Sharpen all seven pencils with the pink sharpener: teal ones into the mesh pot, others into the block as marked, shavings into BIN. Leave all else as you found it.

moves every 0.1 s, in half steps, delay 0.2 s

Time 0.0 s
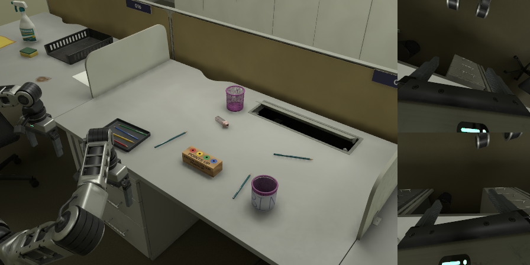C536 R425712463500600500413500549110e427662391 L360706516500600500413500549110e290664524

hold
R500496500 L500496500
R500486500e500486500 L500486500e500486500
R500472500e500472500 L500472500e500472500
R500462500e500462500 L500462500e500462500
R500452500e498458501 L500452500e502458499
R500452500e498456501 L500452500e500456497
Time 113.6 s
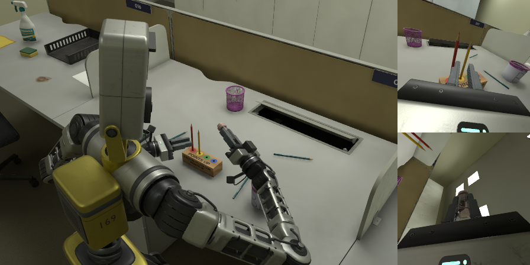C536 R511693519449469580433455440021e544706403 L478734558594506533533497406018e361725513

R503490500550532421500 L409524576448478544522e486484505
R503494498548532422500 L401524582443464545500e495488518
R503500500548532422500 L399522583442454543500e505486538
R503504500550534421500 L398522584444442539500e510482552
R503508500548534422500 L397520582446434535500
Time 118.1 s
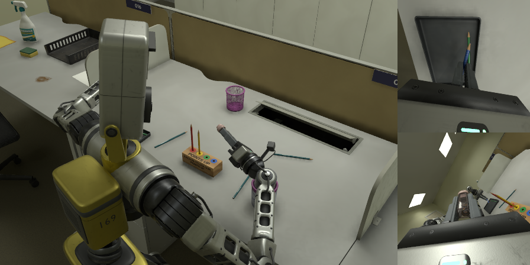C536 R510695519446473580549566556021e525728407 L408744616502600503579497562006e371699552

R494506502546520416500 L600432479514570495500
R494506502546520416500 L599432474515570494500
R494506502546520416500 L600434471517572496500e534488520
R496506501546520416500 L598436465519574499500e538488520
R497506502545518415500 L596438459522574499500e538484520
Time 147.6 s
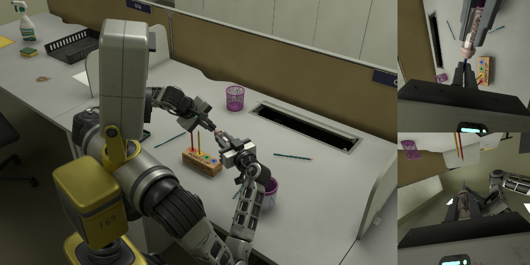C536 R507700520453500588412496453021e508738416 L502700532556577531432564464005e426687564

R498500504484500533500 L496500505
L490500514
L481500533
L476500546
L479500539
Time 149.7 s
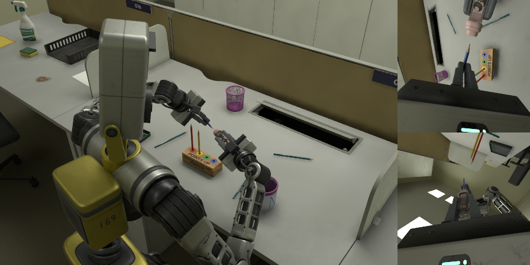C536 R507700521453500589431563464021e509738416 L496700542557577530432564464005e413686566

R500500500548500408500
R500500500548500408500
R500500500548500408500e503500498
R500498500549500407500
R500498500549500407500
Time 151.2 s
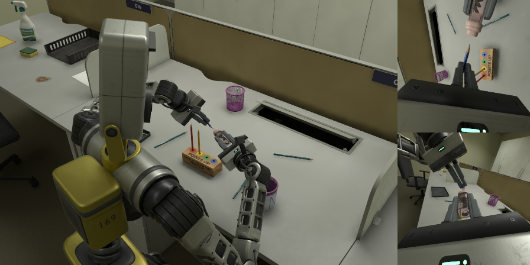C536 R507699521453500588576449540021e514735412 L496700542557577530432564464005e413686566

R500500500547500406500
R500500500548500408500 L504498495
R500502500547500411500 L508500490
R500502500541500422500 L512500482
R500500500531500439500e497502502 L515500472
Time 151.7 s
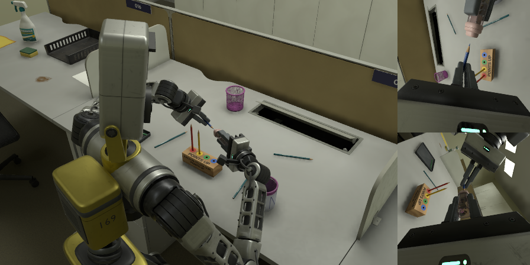C536 R507700521453500588504400502021e515735412 L497700541557577530432564464005e414686566

R500500500518500463500 L515500470
R498500501508500484500 L515500472
L511500478
R500500500 L509500481
R500500500500500500500 L506500488
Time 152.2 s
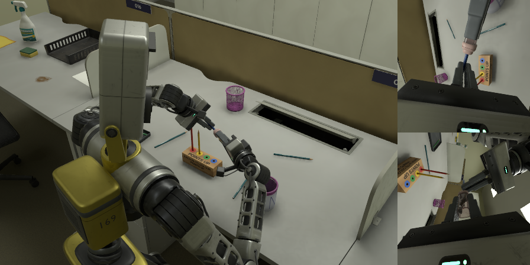C536 R507700521453500588465408481021e515735412 L501700534557577530432564464005e422687565

R500500500498500504500 L504500492
R498500501488500521500
R497500502477500543500
R497500502463500570500
R497500502454500591500
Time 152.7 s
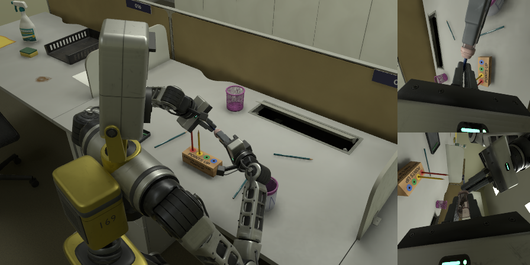C536 R507700520453500589476404487021e515735411 L502700532557577530432564464005e426687564

R498498504450500599500
R498498504448500603500e491504509
R498500504448500603500
R497500502449500602500
R498500504446500601500 L502500496
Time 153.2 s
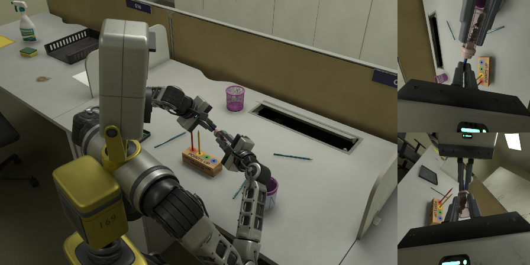C536 R507699520454500589557423530021e515735412 L502700532557577530432564464005e426687564

R498500504446500601500
R498500504448500603500e490504507
R498500504448500603500
R498502504446500601500
R497502502448500600500e491504509
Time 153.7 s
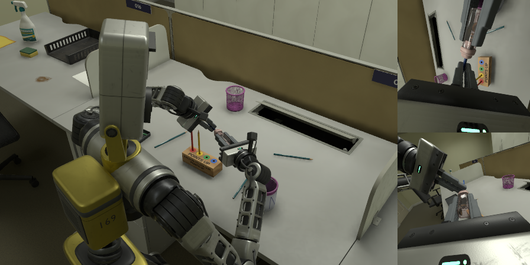C536 R507699520454500589587520546021e513736413 L502700532556577530432564464005e426687564

R497502502449500602500
R498500504448500603500
R498500504446500601500
R497500502446500601500e491504509
R497502502448500603500
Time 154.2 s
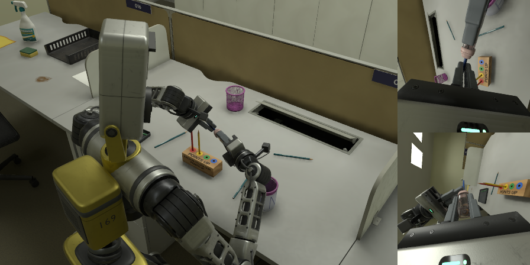C536 R508700521453500589526596514021e512737414 L502700532556577531432564464005e426687564

R497502502448500603500
R497502502446500601500
R497500502446500601500
R497500502448500603500e486504512
R497500502449500602500
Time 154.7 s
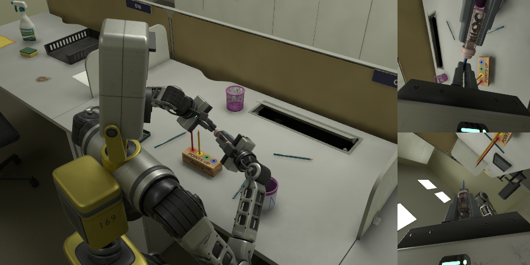C536 R508700520454500589437571467021e510737415 L502700532556577530432564464005e426687564

R495502503449498602500
R497502502450498599500
R497500502457500582500
R497500502470500558500e490504510 L502500499
R497500502483498531500 L497500507
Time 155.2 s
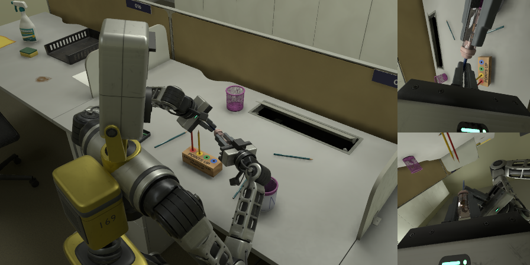C536 R507700520453500589414475455021e507738416 L502700532556577531432564464005e426687564

L490500517
R498500501500500503500 L481498535
L478500545
L480500538
L487500524
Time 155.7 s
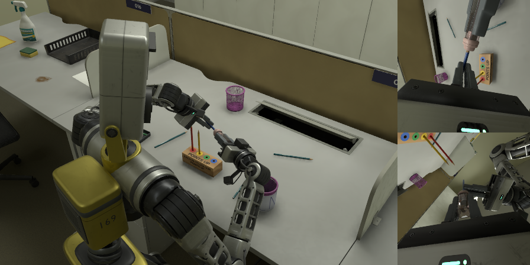C536 R507700521453500588422454458021e506739418 L499700537557577530432564464005e420687565

L494500512
hold
hold
hold
R490510490499496496500 L502500496497502500500
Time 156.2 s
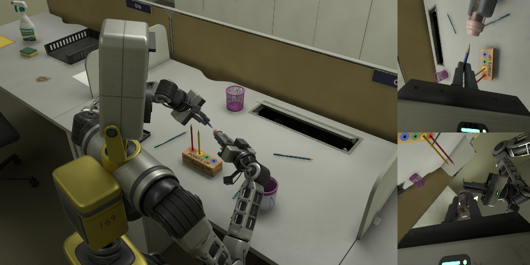C536 R507700521453500588422454459021e506739418 L496700542557577530432564464005e413686566

R479524473500492490500 L504502488492506499500
R463542455503488483500 L505508465477520494500
R454554445504484478500 L506510439456534489500
R458548451503484480500 L504506422435540480500
R471532466502488489500 L501500418420536470500
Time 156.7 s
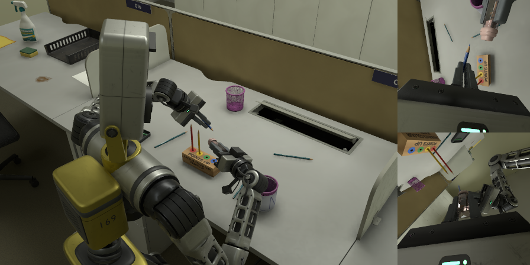C536 R501707513448503585421462453021e504740412 L497701536562578513430561464005e410687566

R484516484501494494500 L495494437415522462500
L491490462414506461500
R500500500500498500500 L488496489423490464500
L486504512435480470500e419514461
L484514523448472478500
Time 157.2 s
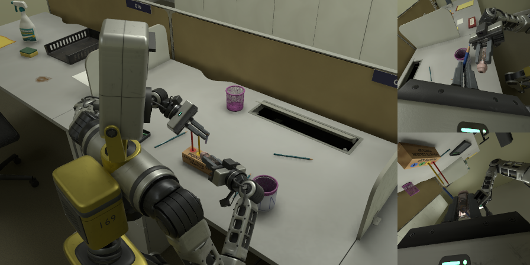C536 R496713507442506581422469446021e501741403 L496701520579538452439546436005e387697560

L483524531455468485500
R500500500 L477532533460466489500
L470540538465462493500
L466546539471458496500
L462552539473458500500
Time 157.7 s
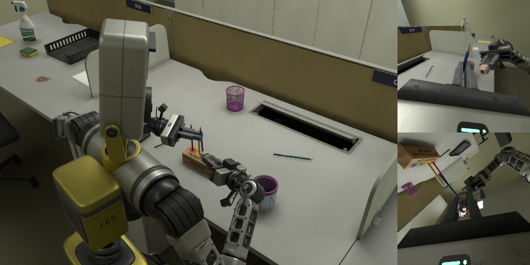C536 R496713507441506581422469446021e502741403 L491706528595503469469519407005e368705547

L463550534480464502500
L477532519488478504500
L490514507494490502500
hold
hold
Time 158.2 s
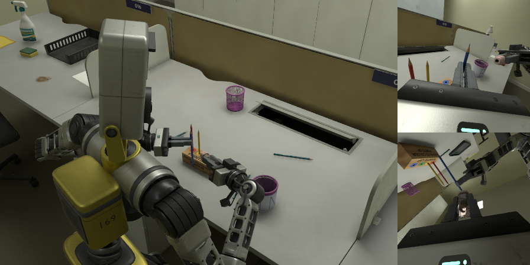C536 R496713507441506581422469446021e502741403 L482717536600500499499501400005e356714526

hold
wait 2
L512500506
L526500513
L547502525
L565502533
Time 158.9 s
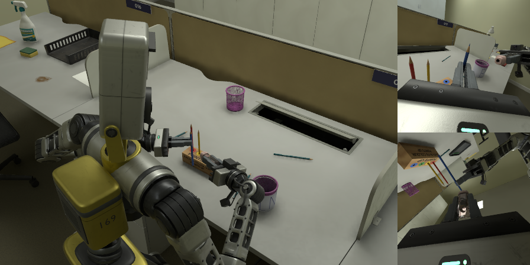C536 R496713507441506581422469446021e502741403 L483717537600500499499500400005e357714527

L570502537
L563502534
L544506525
L526510513
L511512505
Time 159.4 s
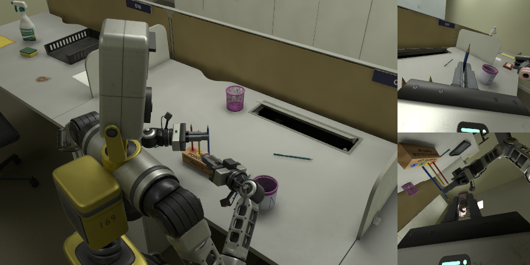C536 R496713507441506581422469446021e502741403 L500718545600500499499500400005e373715542

L501512502
L498510501
L500504500
hold
hold
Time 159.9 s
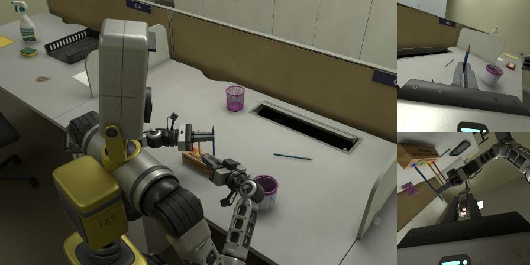C536 R496713507441506581422469446021e502741403 L503721547600500499499500400005e376718542

hold
hold
hold
L500502500
L500504500
hold
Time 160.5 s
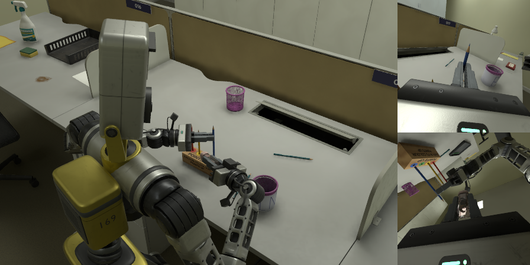C536 R496713507441506581422469446021e502741403 L503721547600500499499500400005e376718542

hold
hold
hold
hold
L499502498
hold
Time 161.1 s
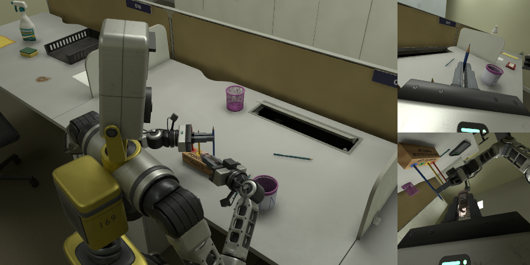C536 R496713507441506581422469446021e502741403 L503721547600500499499500400005e376718541

hold
hold
hold
hold
hold
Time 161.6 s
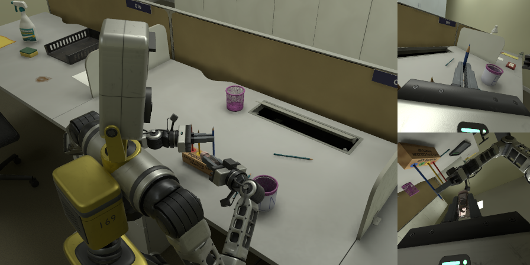C536 R496713507441506581422469446021e502741403 L503722547600500499499500400005e376718541

L498502501
L498506501
L500508500
L502508499
L500506500
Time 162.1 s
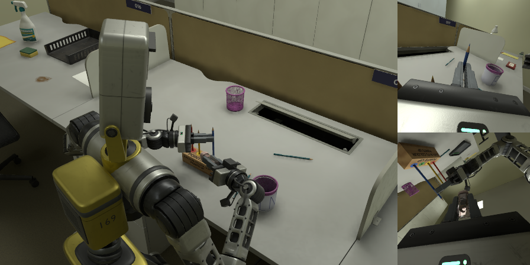C536 R496713507441506581422469446021e502741403 L503722547600500499499500400005e376719540

hold
hold
hold
hold
L500506500
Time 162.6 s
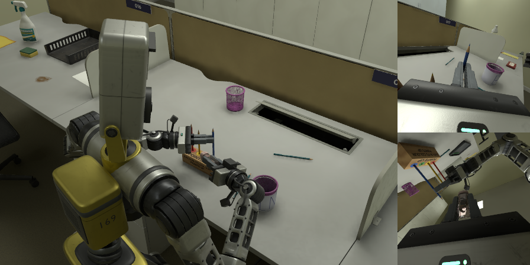C536 R496713507441506581422469446021e502741403 L503723547600500499499500400005e376720539

L500512500
L500520500
L500528500
L500530500
L500524500
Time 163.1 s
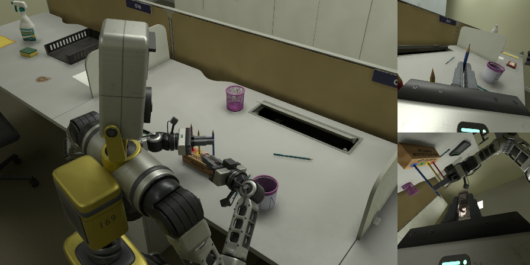C536 R496713507441506581422469446021e502741403 L503726547600500499499500400005e376723537

L500516500
L500508500500500500513
hold
hold
hold
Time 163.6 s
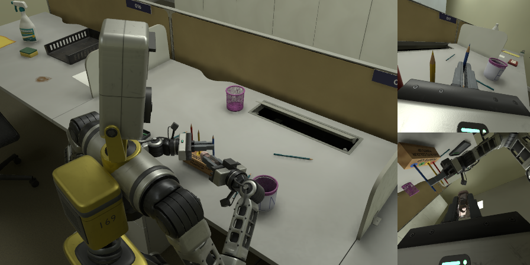C536 R496713507441506581422469446021e502741403 L503732547600500499499500400014e378727531

hold
hold
hold
hold
hold
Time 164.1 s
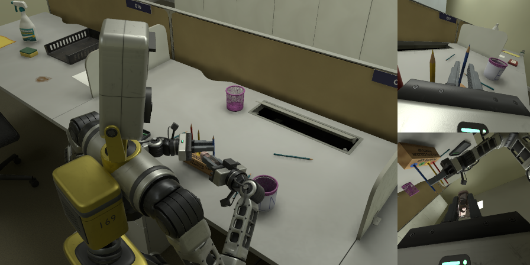C536 R496713507441506581422469446021e502741403 L503732547600500499499500400018e378727531

hold
hold
L494488499
L486474500
L471456501
